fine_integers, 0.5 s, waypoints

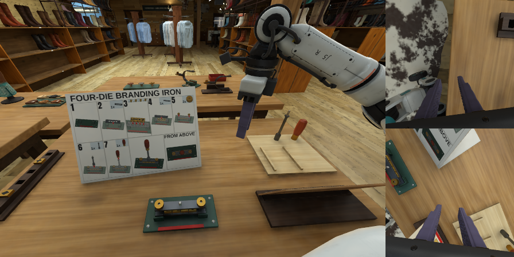R 404 -319 181, -1 1 -100, 57 -82 -1, 40. L 340 310 98, 0 0 -100, 99 -13 0, 38. Base. Head -24 36. Camera 150 -36 437, 74 -33 -59, -41 -91 0
40354,-31879,18094,-29857,-9428,38,3982,34009,30962,9821,23627,20654,33,3809,0,0,0,-4181,6282

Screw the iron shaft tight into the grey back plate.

42527,-45342,19275,-22982,-21410,0,3982,34013,30965,9818,23635,20660,42,3809,-2,-3,-2,-4158,6288
